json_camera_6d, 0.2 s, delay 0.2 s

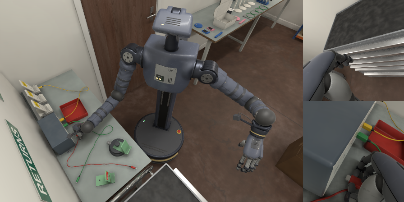R -503 240 1189, -21 72 66, -69 -59 42, 6, tips 19 32 107, 18 60 109, 7 46 63, -10 44 56, -22 42 51. L 413 258 809, -4 61 80, 31 -75 59, 96, tips 15 12 123, 21 -106 124, 4 -106 125, -13 -107 122, -28 -104 102. Base. Camera 1107, 4 -61 -79
{"right": {"position": [-0.503, 0.240, 1.189], "rotation": [-0.696, 0.365, -0.619, -0.687, -0.590, 0.424], "gripper": 0.006, "thumb": [0.019, 0.032, 0.107], "index": [0.018, 0.060, 0.109], "middle": [0.007, 0.046, 0.063], "ring": [-0.010, 0.044, 0.056], "little": [-0.022, 0.042, 0.051]}, "left": {"position": [0.413, 0.258, 0.809], "rotation": [-0.951, -0.266, 0.158, 0.308, -0.750, 0.585], "gripper": 0.096, "thumb": [0.015, 0.012, 0.123], "index": [0.021, -0.106, 0.124], "middle": [0.004, -0.106, 0.125], "ring": [-0.013, -0.107, 0.122], "little": [-0.028, -0.104, 0.102]}, "base": [0.000, 0.000, 0.000]}

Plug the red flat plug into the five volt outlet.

{"right": {"position": [-0.509, 0.233, 1.188], "rotation": [-0.696, 0.369, -0.616, -0.687, -0.592, 0.422], "gripper": 0.000, "thumb": [0.020, 0.055, 0.093], "index": [0.023, 0.037, 0.093], "middle": [0.007, 0.046, 0.063], "ring": [-0.010, 0.044, 0.056], "little": [-0.021, 0.042, 0.050]}, "left": {"position": [0.412, 0.259, 0.809], "rotation": [-0.951, -0.266, 0.159, 0.308, -0.750, 0.585], "gripper": 0.096, "thumb": [0.015, 0.012, 0.123], "index": [0.021, -0.106, 0.124], "middle": [0.004, -0.106, 0.125], "ring": [-0.013, -0.107, 0.122], "little": [-0.028, -0.104, 0.102]}, "base": [0.000, 0.000, 0.000]}
